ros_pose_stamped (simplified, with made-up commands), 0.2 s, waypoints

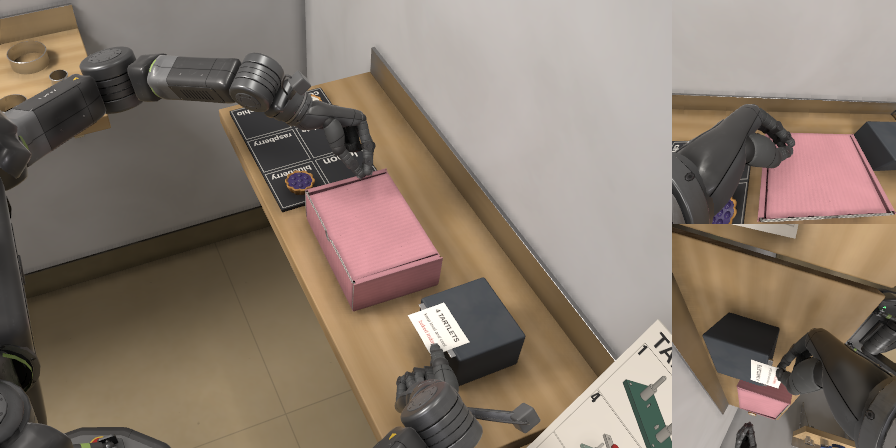R 614 -248 76, 42 90 -14, -6 -13 -99, 0, tips 15 43 122, 17 52 123, 6 44 69, -10 41 61, -21 41 55. L 652 90 123, 16 -65 -75, -97 -24 0, 0, tips 15 -41 124, 24 -50 125, 7 -50 125, -10 -41 61, -21 -40 55. Base. Camera 252 -737 985, 27 62 -74, 92 -39 1
right_pose: {position: {x: 0.6137, y: -0.2476, z: 0.0761}, orientation: {x: -0.737, y: 0.165, z: -0.141, w: 0.640}}
right_gripper: {position: 0.0000}
right_thumb: {thumb_x: 0.0155, thumb_y: 0.0434, thumb_z: 0.1219}
right_index: {index_x: 0.0173, index_y: 0.0522, index_z: 0.1232}
right_middle: {middle_x: 0.0061, middle_y: 0.0440, middle_z: 0.0688}
right_ring: {ring_x: -0.0097, ring_y: 0.0406, ring_z: 0.0611}
right_little: {little_x: -0.0213, little_y: 0.0405, little_z: 0.0554}
left_pose: {position: {x: 0.6520, y: 0.0900, z: 0.1230}, orientation: {x: 0.734, y: -0.578, z: 0.279, w: 0.221}}
left_gripper: {position: 0.0000}
left_thumb: {thumb_x: 0.0151, thumb_y: -0.0412, thumb_z: 0.1243}
left_index: {index_x: 0.0239, index_y: -0.0502, index_z: 0.1253}
left_middle: {middle_x: 0.0065, middle_y: -0.0499, middle_z: 0.1252}
left_ring: {ring_x: -0.0099, ring_y: -0.0411, ring_z: 0.0607}
left_little: {little_x: -0.0212, little_y: -0.0403, little_z: 0.0547}
base: {forward: 0.0000, left: 0.0000, turn_left: 0.000}

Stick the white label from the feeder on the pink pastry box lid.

right_pose: {position: {x: 0.6138, y: -0.2478, z: 0.0775}, orientation: {x: -0.740, y: 0.178, z: -0.126, w: 0.636}}
right_thumb: {thumb_x: 0.0194, thumb_y: 0.0689, thumb_z: 0.1081}
right_index: {index_x: 0.0219, index_y: 0.0263, index_z: 0.1081}
right_middle: {middle_x: 0.0061, middle_y: 0.0440, middle_z: 0.0658}
right_ring: {ring_x: -0.0097, ring_y: 0.0406, ring_z: 0.0581}
right_little: {little_x: -0.0213, little_y: 0.0415, little_z: 0.0534}
left_pose: {position: {x: 0.6520, y: 0.0897, z: 0.1230}, orientation: {x: 0.735, y: -0.578, z: 0.279, w: 0.221}}
left_gripper: {position: 0.0002}
left_thumb: {thumb_x: 0.0151, thumb_y: -0.0447, thumb_z: 0.1236}
left_index: {index_x: 0.0227, index_y: -0.0485, index_z: 0.1250}
left_middle: {middle_x: 0.0064, middle_y: -0.0484, middle_z: 0.1245}
left_ring: {ring_x: -0.0105, ring_y: -0.0409, ring_z: 0.0608}
left_little: {little_x: -0.0208, little_y: -0.0403, little_z: 0.0546}
base: {forward: -0.0001, left: -0.0001, turn_left: 0.000}
